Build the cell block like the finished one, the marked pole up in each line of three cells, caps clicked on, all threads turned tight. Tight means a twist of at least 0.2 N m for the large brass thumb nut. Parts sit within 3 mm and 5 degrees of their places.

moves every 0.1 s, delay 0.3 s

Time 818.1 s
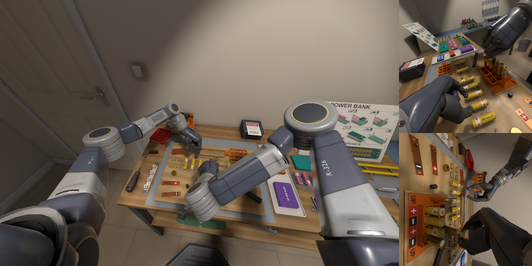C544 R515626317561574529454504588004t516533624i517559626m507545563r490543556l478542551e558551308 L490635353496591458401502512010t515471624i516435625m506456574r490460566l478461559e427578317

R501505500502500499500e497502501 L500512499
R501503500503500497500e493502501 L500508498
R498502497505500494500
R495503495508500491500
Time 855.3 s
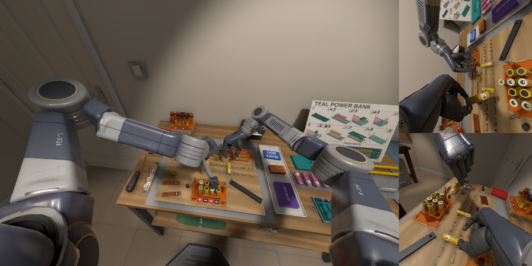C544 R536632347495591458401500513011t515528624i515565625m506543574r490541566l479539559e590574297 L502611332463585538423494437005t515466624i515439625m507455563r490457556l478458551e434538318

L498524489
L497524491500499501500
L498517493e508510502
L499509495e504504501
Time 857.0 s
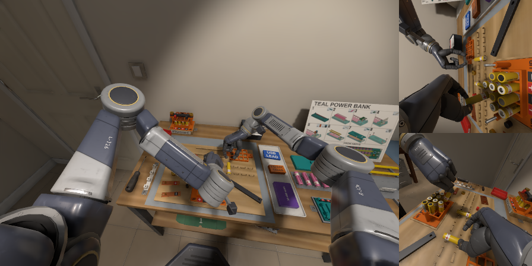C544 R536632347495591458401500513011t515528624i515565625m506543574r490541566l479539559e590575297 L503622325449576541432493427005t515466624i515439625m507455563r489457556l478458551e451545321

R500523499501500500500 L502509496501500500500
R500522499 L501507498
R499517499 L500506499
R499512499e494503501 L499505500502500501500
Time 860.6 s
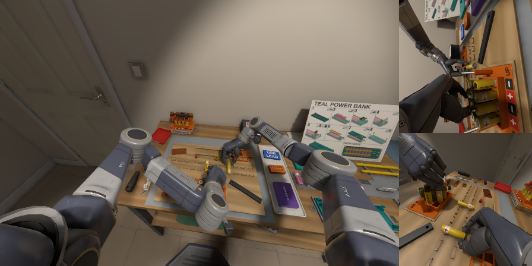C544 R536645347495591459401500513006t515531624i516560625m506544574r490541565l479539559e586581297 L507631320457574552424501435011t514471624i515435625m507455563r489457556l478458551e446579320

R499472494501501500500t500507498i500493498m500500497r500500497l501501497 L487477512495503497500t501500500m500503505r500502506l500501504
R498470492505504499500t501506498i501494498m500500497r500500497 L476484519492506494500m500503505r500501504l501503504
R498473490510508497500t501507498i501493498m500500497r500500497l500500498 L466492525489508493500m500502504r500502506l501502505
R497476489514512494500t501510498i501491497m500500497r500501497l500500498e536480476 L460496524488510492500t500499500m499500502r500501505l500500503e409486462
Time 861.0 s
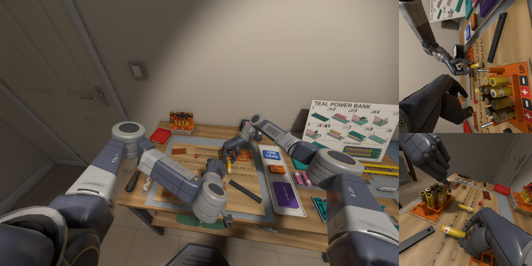C544 R536638346495591459401500513004t515533624i516560625m506544570r490541561l479539555e590577296 L504620323460577550422501437012t514472624i515435625m507456567r490458558l478459553e438573321

R496479487517514493500t502511497i502489496m500500497e534475473 L459497519488510491500m499500502l500500503e417484452
R495480485519516492500t501514496i502487496m500500497l500501498 L462496514488509492500m500500502r500500502e435484450
R494480484520517490500t501508498i501492498m500500497r499501498 L470497509490508494500
R493481484518516489500t501507498i501494498m500501498l500501499 L474497506492507495500m500499502l501500501
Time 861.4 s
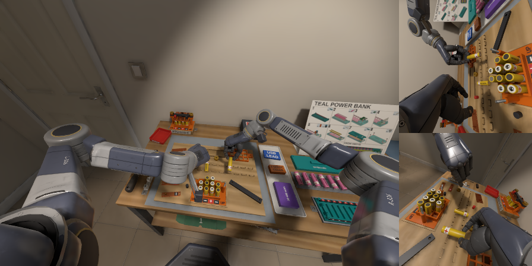C544 R535628343497598480405504530004t515533624i516560625m506544566r490541558l479540553e606569285 L489618333476588540414500449010t515471624i515435625m506458570r490460565l478460558e401566306

R492484485515514490500t501508497i501492497r500501499 L473498506491506496500e475493468
R490487485513513490500t501510497i501490497l500501500e492461502 L468498508489507496500e479502468
R488488485513514489500t501512496i502488496e487478510 L462498511486509495500m500499501e483513471
R487487486513515487500t501513496i502487495e479484519 L460498513485511494500m500499501e490520478
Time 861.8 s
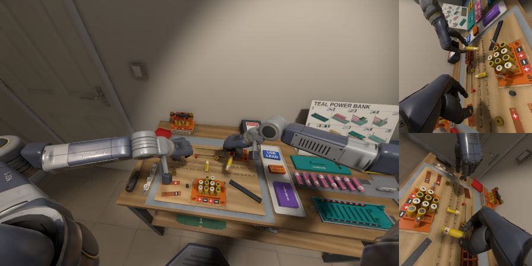C543 R533620338512599506416507554005t515533624i516560625m507545563r490542556l478541551e611549278 L476617336486595528409499458010t515471624i515435625m506458573r490460566l479461560e385561289

R485486486514516484500t502515495i503485494 L463497513486511495500m500499501
R483485486514517483500t502516495 L469497513488509496500
R484487488513517484500 L479498509492507497500
R486492489510514485500 L488499504495504499500
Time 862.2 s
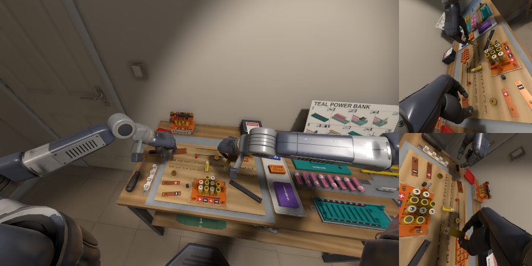C543 R528614332535591521432510572004t515533624i516560625m507545563r490543556l478542551e602539286 L460617342497600509404500472010t515471624i515435625m506457574r490460566l479461560e380568279

R490501489507510489500 L495499501498502500500
R495512489504506494500 L500499499
R499522489502503497500t502513496i501488496e479513512
R501525489t501508498i500493498l500500499e485515509
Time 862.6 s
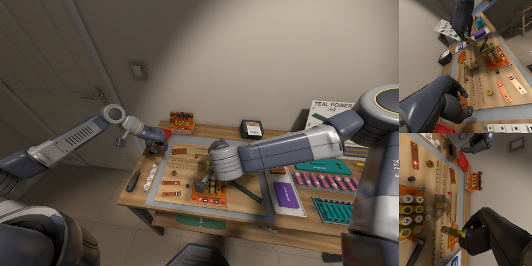C544 R523611327558578525450510586004t515533624i517560625m507545563r490543556l478542551e579536300 L454616344501600500402501479010t515471624i515435625m506457574r490460566l479461560e381570280

R501520492t501506498i500495498e493513506
R500513495i501494498l501500500e496509503
hold
R500500498l500500501
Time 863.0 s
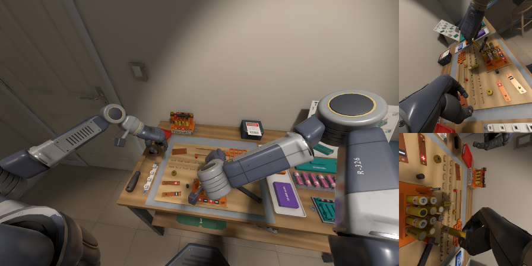C544 R523620323561576525453509588005t515533624i516561625m507545563r490543556l478542551e572542304 L454617344500600500402500479010t515471624i515435625m506457574r490460566l479461560e381570280

R501499498
hold
hold
hold
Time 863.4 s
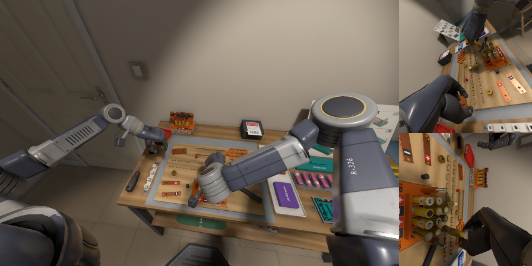C544 R522622323561576525453510587005t515533624i516561625m507545563r490543556l478542551e572543304 L454616344500600500402500479010t515471624i515435625m506457574r490460566l479461560e381570280

hold
R502500500 L502499498
hold
hold
R501500498 L502500499
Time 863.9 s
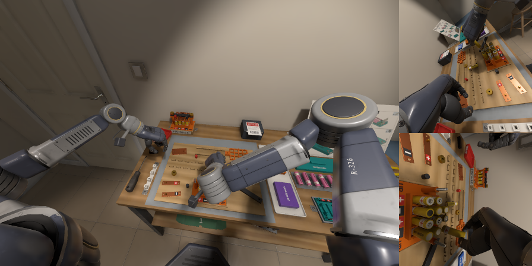C544 R523622323561576524453510587005t515533624i516561625m507545563r490543556l478542551e572543304 L454616344500600500402500479010t515471624i515435625m506457574r490460566l479461560e381570280

R500507498498501504500 L506501500499501500500
R499514498496501507500 L512502501497502500500e507498514
R499513498497500505500 L524505502495504500500e513500523
R500509498 L534509504493506499500e521503532
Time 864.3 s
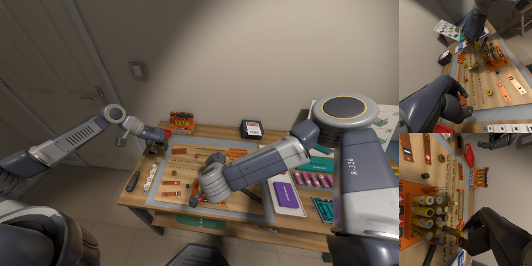C544 R523623323559577523453510588005t515533624i516561625m507545563r490543556l478542551e573544304 L455617344500600500402500479010t515471624i515435625m506457574r490460566l479461560e382570282

R500507498 L542511505491507499500e529504539
R500506499 L545512506490508499500e535507540
R501504500502500499500 L540510504491507499500e533506533
R502503500504500497500 L532508503493505499500e529506525
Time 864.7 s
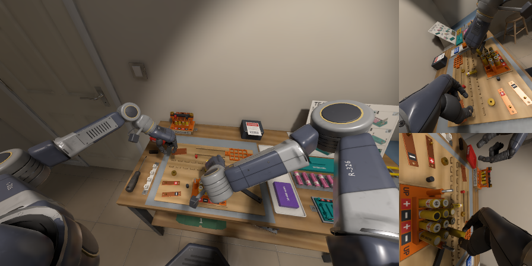C544 R522629322556581521452510587005t515533624i516561625m507545563r490543556l478542551e574547305 L471621346501599487401499490010t515471624i515435625m506457574r490460566l479461560e390571295

R499503496506500494500 L527507502495504500500e527505521
R495503494508500492500 L528506502494505500500e529503520
R493503493509498491500 L536509504492506499500e542506525
R494503492509496491500 L544512506491508500500e554507526
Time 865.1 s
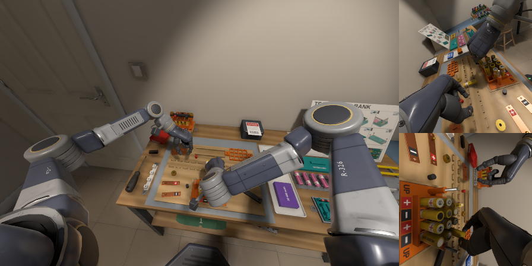C544 R522630322559576525453508588005t515533624i516561625m507545563r490543556l478542551e569549306 L484625348500597477400499497010t515471624i515435625m506457574r490460566l479461560e404573307

R496504492507495495500 L544512506491508501500e558506522
R497504493504494500500 L539510505492506501500e555504516
R498503495498495507500t502507498i501493498 L527507502495504500500e541503510
R499503496494495511500t502509498i501491497 L516504501497503500500
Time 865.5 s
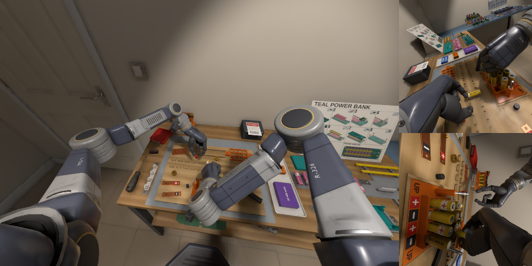C544 R519631320566565537449502586005t515533624i516561625m507545563r490543556l478542551e557553308 L501630350497593463400500508010t515471624i515435625m506457574r490460566l479461560e426576317

R500501498495497508500t502511498i501489497 L507501500
Rt503512497i502487496
Rt503514496i502486495
R500501499t503515495i503484494l501500499
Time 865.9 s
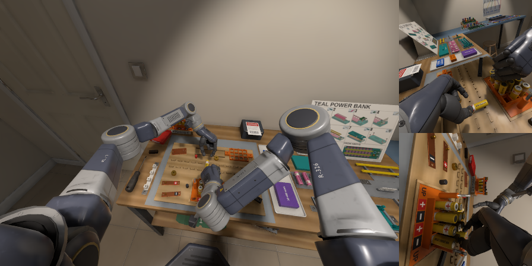C544 R518632319556574539443500582004t515533624i516561625m507545563r490543556l478542551e563552308 L509632351494591458401500513010t515471624i515435625m506457574r490460566l479461560e438576320

hold
hold
hold
hold
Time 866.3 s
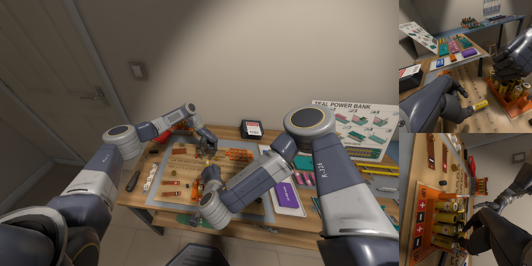C544 R518632319556574538443500582004t515534624i516560625m507545563r490543556l478542551e563552308 L509632351494591458401500513010t515471624i515435625m506457574r490460566l479461560e438576320

Re508512499
Re516520499
R501501499500500501500t502509497i501491497e513518498 L500501499
Rt500502500i500498500e508508499 L500505499
Rt500499500i500501500 L499511499
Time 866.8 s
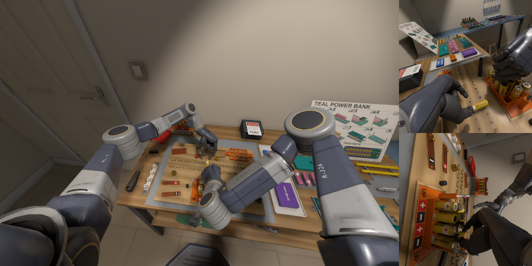C544 R518632319556574538443500582004t515534624i516560625m507545563r490543556l479542551e567556307 L509632351494591458401500513010t515471624i515435625m506457574r490460566l479461560e438576320

Rt500497500i500502500 L498519499
R500498500t501498500 L499523499
R501494499 L500521499
R501486500t501499500 L500515499
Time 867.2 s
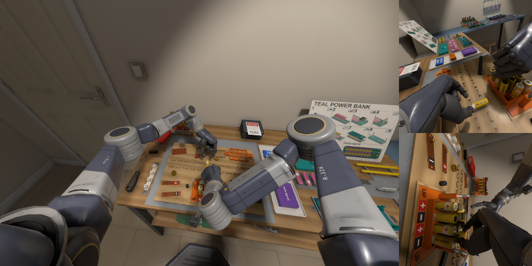C544 R518633319555574538443499582006t514532624i516562625m507545563r490543556l479542551e568558307 L509637351494591458401500513010t515471624i515435625m506457574r490460566l479461560e439579320

R501475501m500500501 L500510499
R504471503499500501500t500499500i500501500m500501504r500498503l500499503 L500506499
R514475507497501503500t500499500m500500505r500498506l501497504
R527481512495501507500i499501500m500499508r500498505l500498506 L500500498
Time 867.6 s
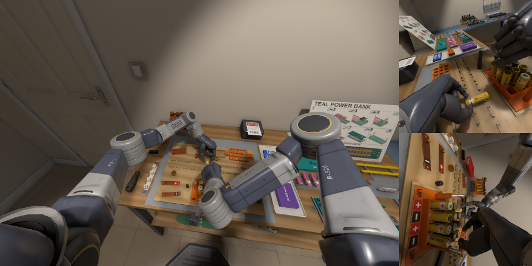C544 R518626319555574538443499582008t515530624i516563625m507545563r490543556l479542551e570555306 L509645351494591458401500513010t515471624i515435625m506457574r490460566l479461560e442583318

R540487516493501511500l500499503
R548491515492501513500m500500502r500500502l500500502
R549492509491502514500t500499500m500500502r500500502l501500502
R544492503492502513500e555501434
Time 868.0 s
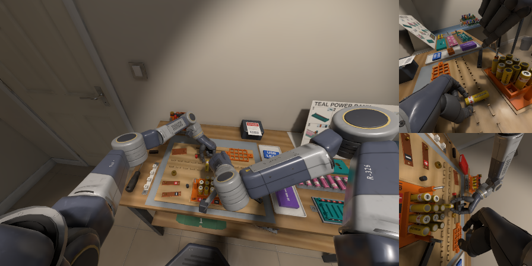C544 R529618324547582531445500583009t515530624i515564625m507544571r490540562l478539556e593546295 L509645351495591458401500513010t515471624i515435625m506457574r490460566l479461560e442583318

R532494498494501510500r500500502l500500502e537509447 L499499499
R526496494495501508500m499500502r500500502
R528496491494501509500l500500501e522505450
R534495485493501511500e520508439
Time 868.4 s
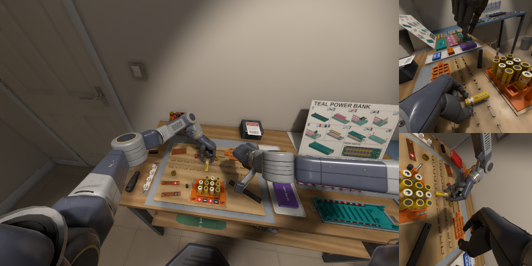C544 R547615326531593520446500584010t515529624i515564625m507544573r490540564l479539558e616546269 L508645351494591458401500513010t515471624i515435625m506457574r490460566l479461560e441583319

R541493478492502513500e515502429
R543493473492502513500r500500501
R537494473493502512500
R527495478494501509500
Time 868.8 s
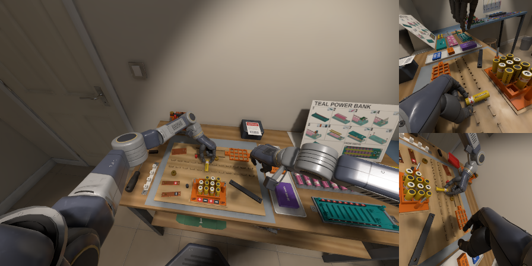C544 R561613319516598510448500585010t515529624i515564625m506544574r490540565l479539559e625547241 L509645351494591458401500513010t515471624i515435625m506457574r490460566l479461560e442583318

R517497485496500506500
R509499492497500503500
R503499496498500501500
hold
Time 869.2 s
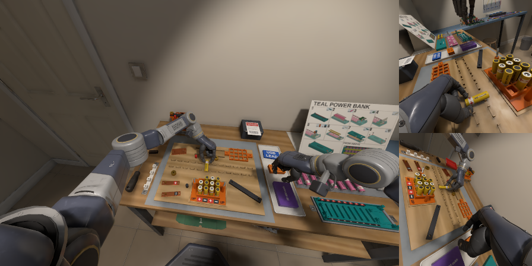C543 R574611310501600502450499586010t515529624i515564625m506544574r491540566l479539559e624551220 L508645351494591458401500513010t515471624i515435625m506457574r490460566l479461560e442583319

hold
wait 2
R498500499 L498499499
R497500499 L497499499
hold
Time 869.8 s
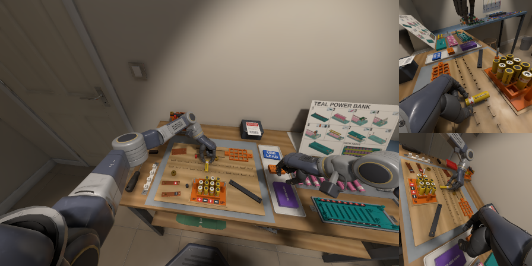C544 R575611309500600500450500586010t515529624i515564625m506544574r491540566l479539559e624552218 L509645351494591458401500513010t515471624i515435625m506457574r490460566l479461560e442583319

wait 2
Lt500496500i500503500
R499499499 L499500499501500500500
Lt500496500i500501500
L498499499500500500500t500496500i500498500
